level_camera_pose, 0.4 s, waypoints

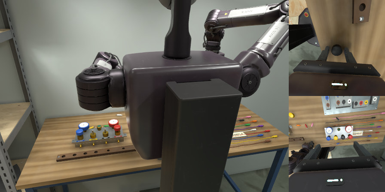R 325 330 944, 0 100 0, 98 0 20, 110. L 78 658 755, 0 100 0, 0 0 100, 50. Base. Camera 673, 0 42 91, 100 -1 0
R581582486500600500598500520110 L519665439500600500500500600050 B500500500

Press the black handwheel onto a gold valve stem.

L519665439500600500500500600023
